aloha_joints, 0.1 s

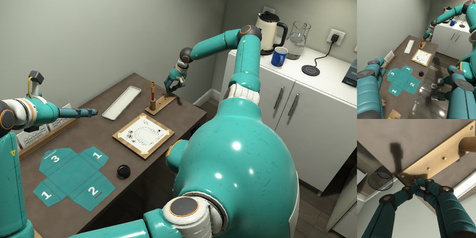R joints 31 106 -49 99 -77 39 141, 411 -554 47, 31 3 -95, 69 69 25, 0, tips 0 -4 144, 12 7 146, -12 3 144. L joints 85 62 -7 100 -63 94 -102, 422 134 500, 13 -80 -59, -99 -15 -3, 126, tips 0 75 145, 12 -74 147, -12 -74 147. Torso joints 461. Base. Camera -18 533 999, 23 -67 -70, -93 -37 5
[1.483, 1.079, -0.123, 1.748, -1.094, 1.636, -1.772, 1.00, 0.000, 0.075, 0.145, 0.012, -0.074, 0.147, -0.012, -0.074, 0.147, 0.543, 1.848, -0.852, 1.721, -1.335, 0.676, 2.459, 0.00, 0.000, -0.004, 0.144, 0.012, 0.007, 0.146, -0.012, 0.003, 0.144, 0.461, 0.000, 0.000, 0.000]

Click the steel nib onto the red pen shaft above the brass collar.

[1.482, 1.079, -0.122, 1.748, -1.094, 1.636, -1.772, 1.00, 0.000, 0.075, 0.145, 0.012, -0.074, 0.147, -0.012, -0.074, 0.147, 0.548, 1.875, -0.843, 1.733, -1.311, 0.688, 2.451, 0.00, 0.000, 0.011, 0.135, 0.012, -0.009, 0.139, -0.012, -0.008, 0.139, 0.461, 0.000, 0.000, 0.000]
